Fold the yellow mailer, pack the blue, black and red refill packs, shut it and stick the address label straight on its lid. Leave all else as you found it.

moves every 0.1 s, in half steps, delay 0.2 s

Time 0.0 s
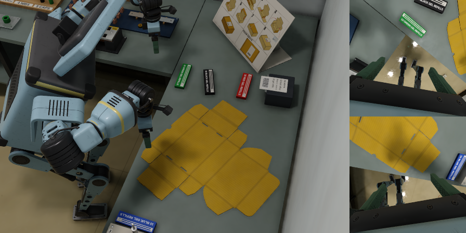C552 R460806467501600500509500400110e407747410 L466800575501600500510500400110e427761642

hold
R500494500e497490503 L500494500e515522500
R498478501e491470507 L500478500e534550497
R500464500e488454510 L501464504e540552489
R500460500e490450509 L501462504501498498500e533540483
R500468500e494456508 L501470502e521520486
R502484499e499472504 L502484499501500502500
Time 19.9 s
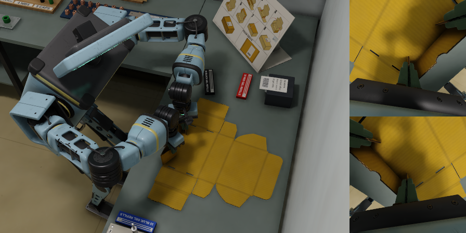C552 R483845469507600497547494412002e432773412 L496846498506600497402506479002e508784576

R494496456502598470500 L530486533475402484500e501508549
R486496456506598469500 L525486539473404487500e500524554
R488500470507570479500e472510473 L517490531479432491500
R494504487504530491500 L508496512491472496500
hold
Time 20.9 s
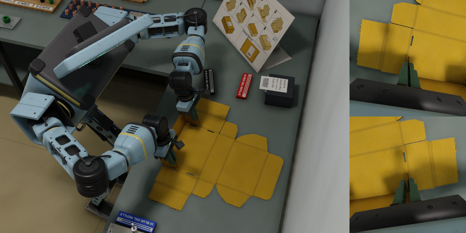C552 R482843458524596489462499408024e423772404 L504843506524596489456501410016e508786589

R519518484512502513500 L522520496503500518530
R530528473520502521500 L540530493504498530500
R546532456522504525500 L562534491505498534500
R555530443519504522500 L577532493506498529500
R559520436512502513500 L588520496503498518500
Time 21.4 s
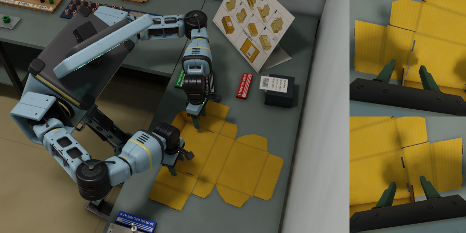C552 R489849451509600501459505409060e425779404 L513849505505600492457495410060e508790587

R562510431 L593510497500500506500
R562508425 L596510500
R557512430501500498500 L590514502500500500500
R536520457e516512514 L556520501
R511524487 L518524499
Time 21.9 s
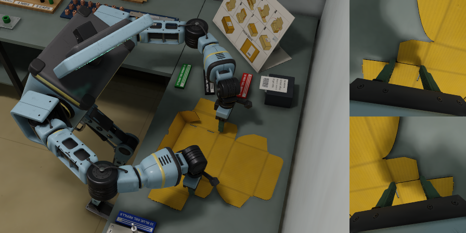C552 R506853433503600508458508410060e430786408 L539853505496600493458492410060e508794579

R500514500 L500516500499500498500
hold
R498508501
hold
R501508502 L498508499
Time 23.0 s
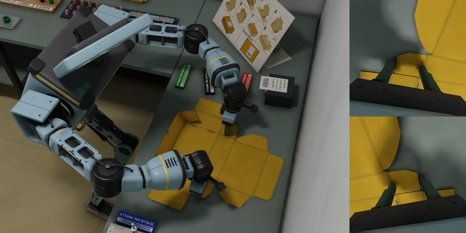C552 R508855433503600506457507410061e433786411 L540855501497600494458494409061e508795574

R502492508511498495500 L498490494489500505500
R502480508519498493500 L496480495481500507500
R503468510524500489500 L494468493475500509500
R504460513523500487500 L493458490476500511500
R507454519518500491500 L491454482482500509500
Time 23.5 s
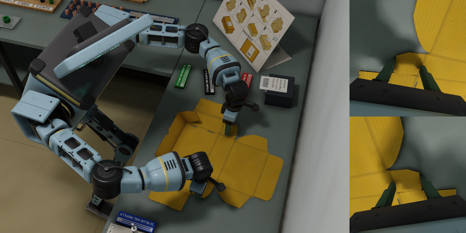C552 R509852433506599514458515410062e430787407 L540853500493599486459484410062e508795579

R511454524511500495500 L487454477489502505500
R512462530 L486460471492502502500
R512468528506500498500 L486470473494500502500
R502478506506500498500 L496480495495500504500
R490492480505500496500 L508492521
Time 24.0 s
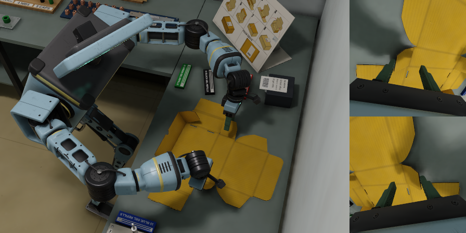C552 R511841438512596525459528413061e429784407 L537841496488596475459472413061e508792579

R481518462501500498500 L518518541
R477544456498500501500 L521544546501500498500
R485562469493500504500 L515562531507500496500
R494566487488500508500e511514509 L505564511513500494500e499514490
R501548502482500509500 L499548496519500493500e500502469
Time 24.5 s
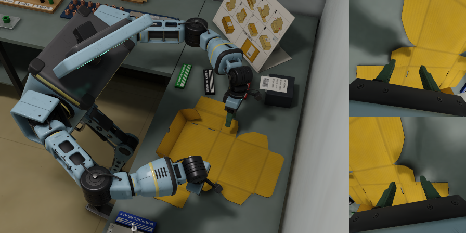C552 R507846431513596526459529413060e425788403 L541846503488596474459471413060e508796585

R505524509478500510500 L495526489522500490500e499492461
R509508518483500507500 L491510482516500491500
R511502526 L489500476505500496500
R510482522517500493500 L490480478484500509500
R509458516535500484500 L493458483465500516500
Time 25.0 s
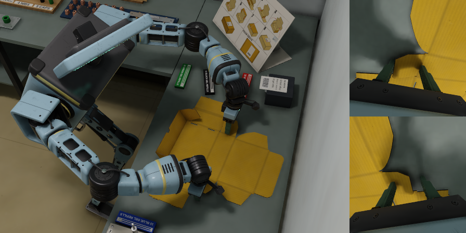C552 R508855433506599511458513410060e432787409 L540855501495599489458488410061e508795576

R510448522531500485500 L490448478468500513500
R515448533516500491500 L485448469483500507500
R524460547502500499500 L478458452497500503500
R529472560 L472472437504500499500
R531492566504500499500 L469492432498500501500
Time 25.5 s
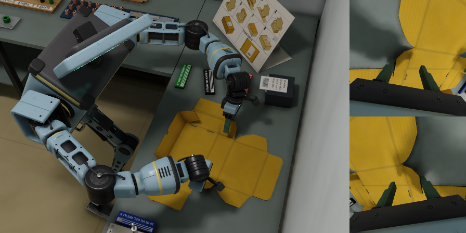C552 R511843440514594530460534415061e430786407 L536843494486594470460467415061e508794578

R531510566512500492500e523508525 L469510434487500506500
R525524551523500487500e505530505 L477524448475498513500
R518530534531500485500 L485532467467498515500
R509536518530500488500 L494536485472500512500
R504530507520500490500 L498530492480500510500
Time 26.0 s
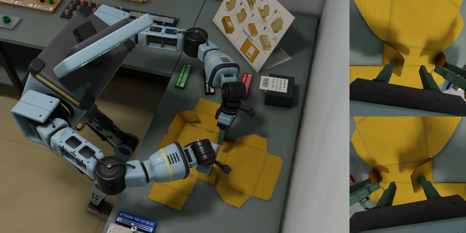C552 R519844457519589541462545419060e434792412 L529844478481589459463454419060e507800572

R500518500 L499518498
R499506498500500500500 L501504502500500500500
R496490493486500508500 L504490507515500494500
R491474482469500515500 L507472517532500487500
R483468463458500520500 L516466535542502480500
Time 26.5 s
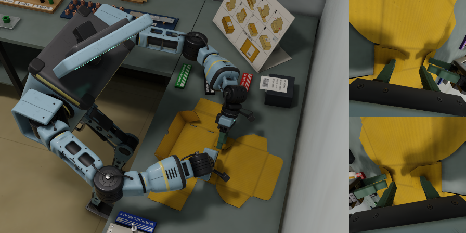C552 R520848458523583550465555425060e433795411 L528848476477583450465445424060e507803574

R471478448454500521500 L519478555546502479500
R453500449461500517500 L509500568539500483500
R431518461471500514500 L489518578529500486500
R407524470478500512500e455476457 L463524591522500488500e508486573
R389520475484500509500 L449518601516500491500
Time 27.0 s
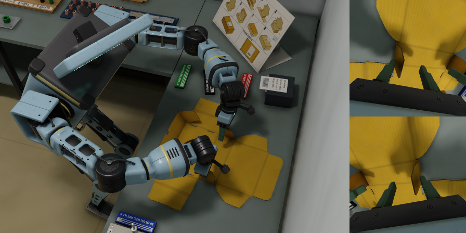C552 R511845447508598517458519411060e433783411 L531844490492598483459481411060e508792574

R391516452491500505500 L469514612511500495500
R404514425 L498514621
R412522415 L510524624501500502500
R416528424e406510452 L507528614499500502500
R448530454502500501500e441508473 L503528570
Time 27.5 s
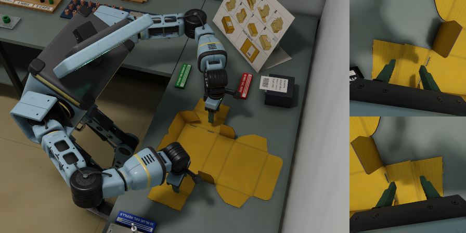C552 R484850432504600506458507410060e411781394 L525850520498600493458493409060e506792603

R483526484 L500528523
R499520498 L502518499
hold
hold
R507506510 L496504487
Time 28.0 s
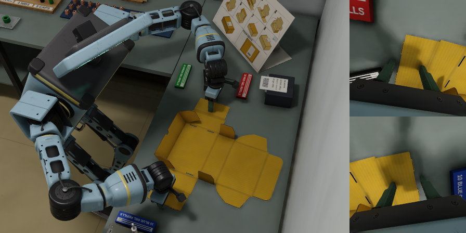C552 R474855424503600507457508410060e403783391 L525856533497600493458492410060e503793611

R512506522 L494504477
R512504522 L494504477
R509504516 L496504487
R507502510 L498502492
R505498509 L498498492497502503500
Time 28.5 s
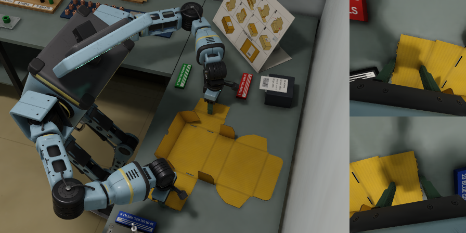C552 R476855426503600506457506410062e406783392 L524856530497600494458493409062e504793608

R504490507511498495500 L498490492489502505500
R506480507520500490500 L496480493481502507500
R505468511525500487500 L493468491476500511500
R506458513525500487500 L492458488474500511500
R510454520518498491500 L491456482480500510500
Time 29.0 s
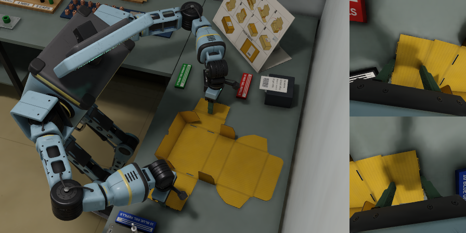C552 R476853426506599514458515411062e401784390 L524853530494599486458485410062e503794612

R514456527511498495500 L489456474489502505500
R517460533507500496500 L487460468493502504500
R517466533507500496500e512484505 L485466467493500504500e506484486
R508478512507498496500 L494480487493500504500
R494494487507498496500 L506494513492502502500
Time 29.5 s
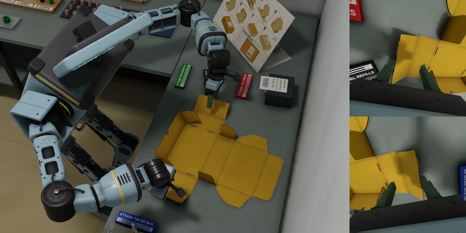C552 R478841431512596524459527413062e400781390 L522841525488596476459473413062e503790612

R484520465504500499500 L517520537496500501500
R479546456 L521546546502500499500
R485562469495500504500 L515564533508500498500
R495564489487500506500 L505564511511500495500
R503546503479500508500e532496510 L499546496518500491500
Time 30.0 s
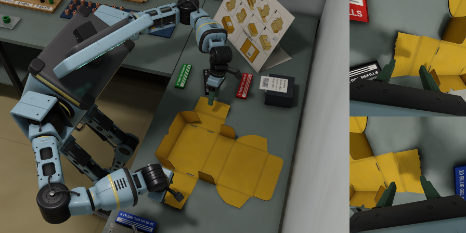C552 R475846424512596526459529413060e395785388 L525846532488596474459472413060e501793618

R507524510478500510500 L495524489522500488500
R509508516483500507500 L493508481516500491500
R507502519495500504500 L490502480506500498500
R507480519517500493500 L491480482484500509500
R509458518535500484500 L491456484465500516500
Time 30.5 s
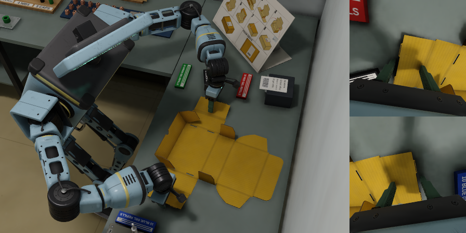C552 R476855427506599511458512410061e404784391 L524855530495599489458488410060e504794610

R515452531529500486500 L486452471470500512500
R520462540 L480464460
R517480531 L487480468
R508494512 L494494487
hold
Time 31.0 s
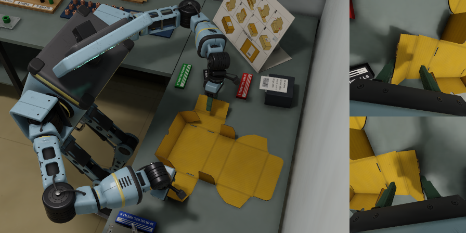C552 R479845433513595527459530414061e401784390 L521846523487595472459470414061e503794612

hold
R501500502
R501500502500500500460 L501502498500500500460
R502504501500500500460 L502504499500500500460
R504508501500500500460 L502506499500500500460
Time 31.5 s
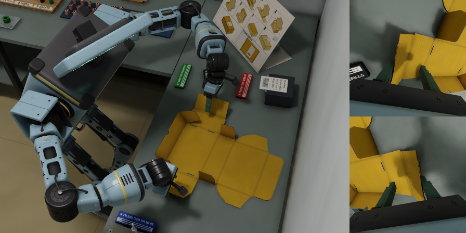C552 R479845434513595528459531414060e401784390 L521845523487595472460469414061e503794612

R502506501500500500461 L502506499500500500460
L501504498500500500467
hold
R502498499 L500498500
R502486501494500502500 L499484498506498498500e504482493
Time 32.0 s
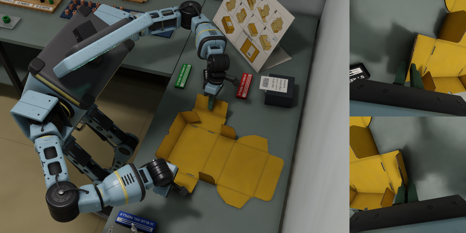C552 R480846434513595528460531414002e401784390 L521846522487595472459469414003e503794612

R505470509489500505500e519470509 L495470491511498495500
R510456520483500507500 L490456478516500491500
R518450534479500508500 L486448464520500490500
R524452547478500510500 L478452452522500490500
R528458555476498511500 L474460443523500492500
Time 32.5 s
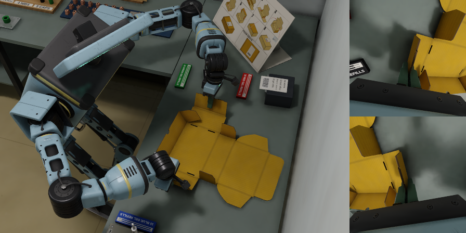C552 R481839437509598519458521412002e409777394 L520839519492598481458479411002e506787604

R529472558478498510500 L473472439523500492500
R529484558479500508500 L473482441520500490500
R525494551483500507500e557474557 L475494447517500493500
R520500540487498506500e544482548 L480500458513500494500
R511502524 L488502478
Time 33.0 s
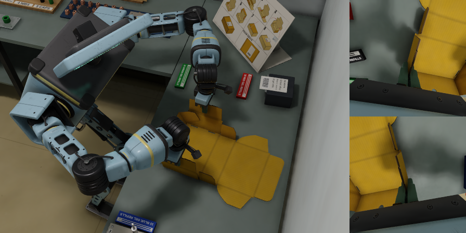C552 R488831452499600498457498410002e428768410 L513831504501600502458502409002e508780579

hold
R501500502501500498500 L499500498
hold
hold
R498500501502500499540 L500500500499500502540
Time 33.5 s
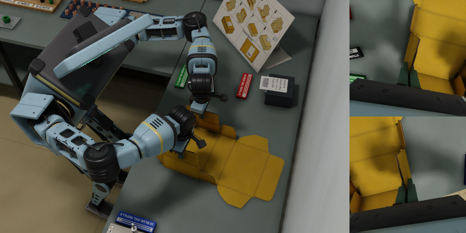C552 R490831456497600493458492410002e431767413 L511831500504600507458508410002e507779575

R497498497504500499540 L501498504499500502540
R492488486509500495540 L507488517493498504540
R489476474512500492537 L512474528487498506540
R485450469509500495500 L515450531489500505527e501480548
R489434470 L520434526e495468526
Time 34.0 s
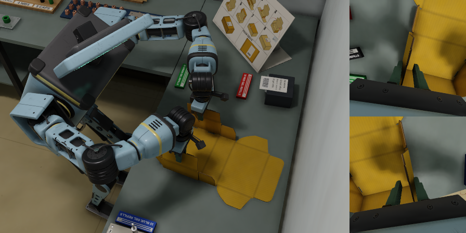C552 R489829454498600497457497410045e427767408 L512829503502600503458504409041e508779581

R517454479505500509500 L538454496502500508500e497480480
R546488487509500518500 L560490462508500514500e496500435
R559508490510500520500 L571512449508500514500e494504410
R553514489507500519500 L564524453506500513500
R543514492506500515500 L555528460505500511500
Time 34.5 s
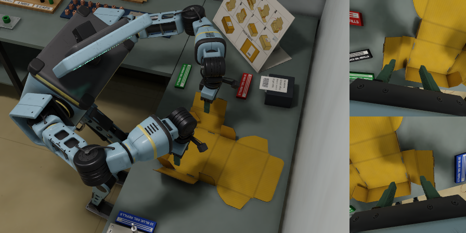C552 R494819448491600505457500410060e431766413 L523819501493600503458500409060e507775572

R540522493506500513500 L550542465505500509500
R535542490505500511500 L545570469504500507500
R527560492504500507500 L537594477503500503500
R508570500501500504500 L516608489
R493566504 L498602501
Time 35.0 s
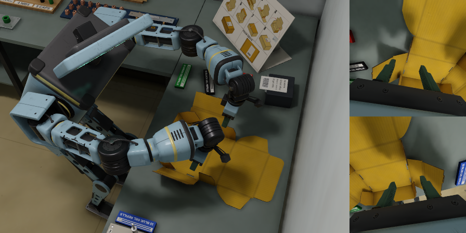C552 R505827446477597511458500409060e442775424 L537832491484598507458500409060e502784550

R493538504 L495560504500500500500
hold
hold
hold
R499500496500500500474 L503500495500500500460
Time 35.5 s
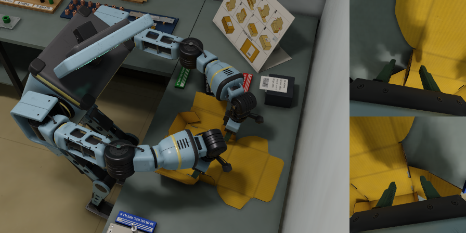C552 R505838446476597511458500409060e442780423 L538848491484598507458500409060e502791550

R498500492 L504500491500502500460
L500500494500502500460
L499500498500500500460
R500504500 L500500500500500500472
R498510501 L500500500499500498500
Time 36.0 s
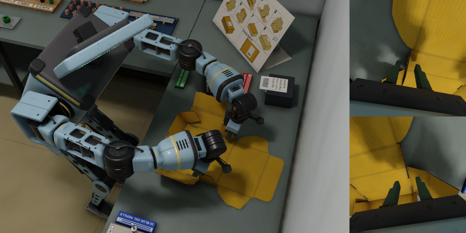C552 R504838445476597511458500409034e442780423 L538848490484598508457500410021e501791548

R496514501 L498498501495500491500
R497516503 L497494503493500481500
R497514503 L495492505488498472500
R496510501 L493490506485498467500
R498508501 L490488507484500465500
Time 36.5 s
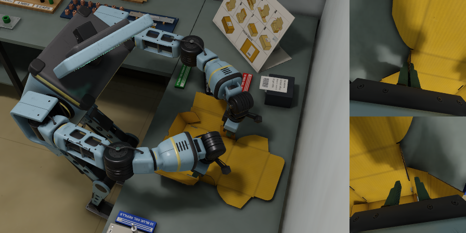C552 R504841446476597511458500409034e442782422 L537848490493600504457501410002e505789559

R499508502 L487490506481500462500
R499508502 L485490506479500454500
R498508501 L482490509477500448500
R498506501 L479492508474502445500
L477494508474502445500
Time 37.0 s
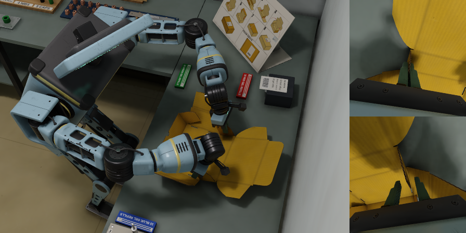C552 R503843446476597511458500409034e441783421 L534845492531594487458501409002e508785578

L483496507481500462500
hold
L499500498
hold
R500500500500500500466
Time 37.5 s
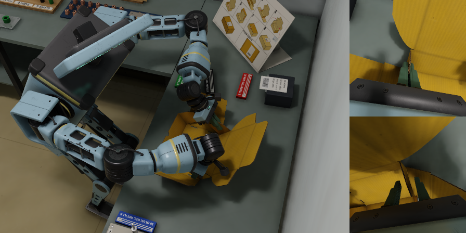C552 R503844446476597511458500409034e441783421 L530844494558577473458500409002e508786585

hold
hold
hold
hold
hold
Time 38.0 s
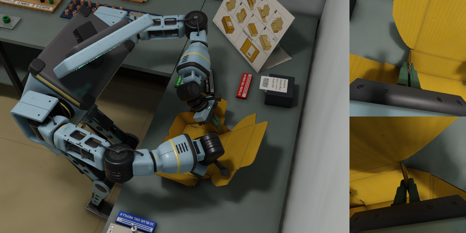C552 R503844446476597511458500409003e441783421 L530844494557577473458500409002e508786584

L500500500499500498538
L501498502
L497494503
R500502500499500498500 L489486505
R498502501498500494500e491488490 L467458515
R496502501495500489500 L444436528498500499500
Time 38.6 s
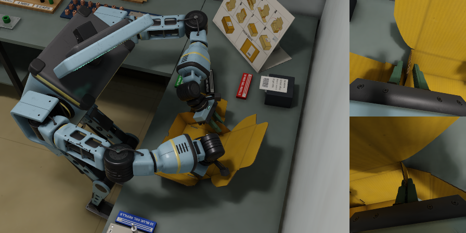C552 R503844446476596511458500409002e441783421 L529843494558577473457500410040e508785585

R492504502489502476500 L424450540495498491500e496466524
R487510506483500463500 L419484545494496487500
R483512507478500452500 L448528529
R481518507476500451500 L482564509499498498500
R483518507476500451500 L493566490
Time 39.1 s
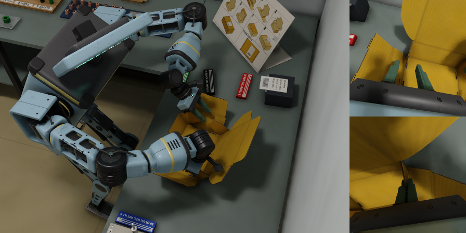C552 R501845447498600501457500410002e432776411 L512833503563572471458499409040e508781589

R485518506478498452500 L492550479
R488514508486498464500 L495536483
R493510506492500477500 L505530488
R499506502495500489500 L520524488
L531514485
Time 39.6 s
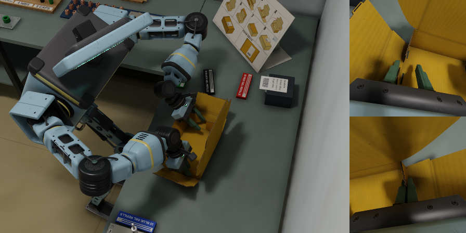C552 R497849449538591484458502409002e425774405 L510848500563572472459500409040e508789584

L536514482
L534516480
L522514488
hold
hold
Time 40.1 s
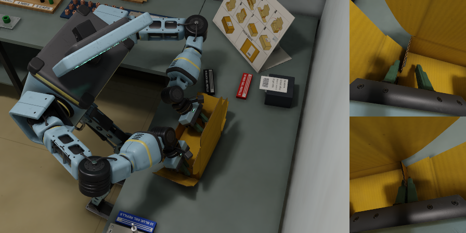C552 R497849449541590482458501409002e425774405 L518850496563573472459500409040e508790582

hold
L502506506499500498460
L503506512
L506508515
L506508515
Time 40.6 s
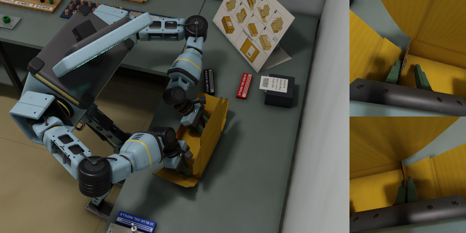C552 R497849449540590482458501409002e425774405 L518850496563573472459500409020e508790583

hold
hold
hold
R500500500502500499518
R501498502
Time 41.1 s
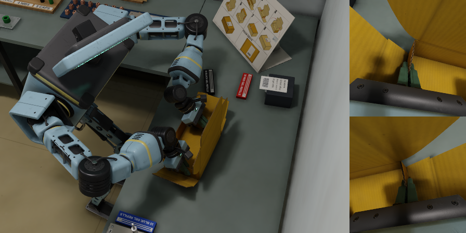C552 R497849449540590482458501409002e425774405 L519850498562573471459500409003e508790585

R501494504
R498486507
R488466510
R476446511
R472438512
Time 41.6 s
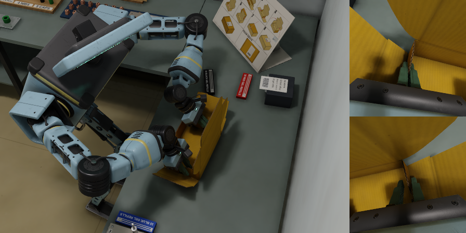C552 R495845450541590483458502409020e424772405 L519850498562573471458500409003e508790585

R475436507501500502500 L501508502
R484430481513500509500
R493424452527500515500
R487438425530500517500e426496458
R476460413525498514500e427508460
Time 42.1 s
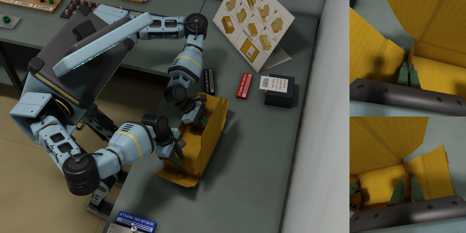C552 R490826447535593492458508410020e414764400 L519850498563573471459500409003e508790585

R466482408517498510500e425520461
R458502402512498507500e421526464
R454510401510498507500e427528470
R456510409510498506500e436524478
R472506445
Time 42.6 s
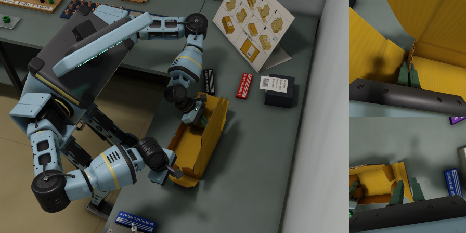C552 R480822421526596508458519411020e393770389 L519850498563572471458500409003e508790586

R491504482502500501500
hold
hold
hold
hold
